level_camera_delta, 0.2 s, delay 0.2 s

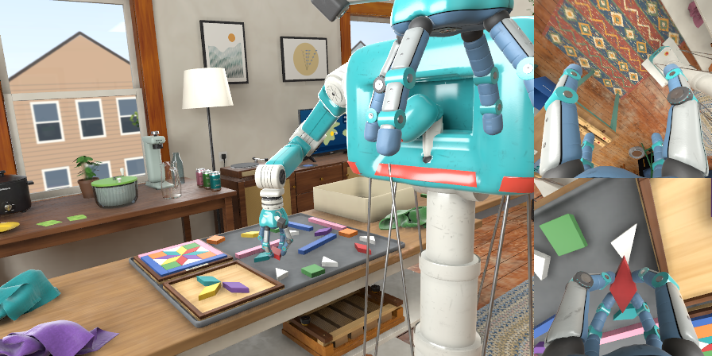R -4 414 1108, 0 100 0, -85 0 53, 31, tips 0 -22 123, 23 0 123, 0 23 123, -22 0 123. L 140 31 323, 0 100 -1, -59 1 81, 126, tips 0 73 123, 73 0 123, 0 -73 123, -73 0 123. Base. Camera 479, -1 18 98, 100 7 0

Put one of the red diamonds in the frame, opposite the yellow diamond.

R418500460500560501485t500510496i485500494m500485494r513500495 L500500500
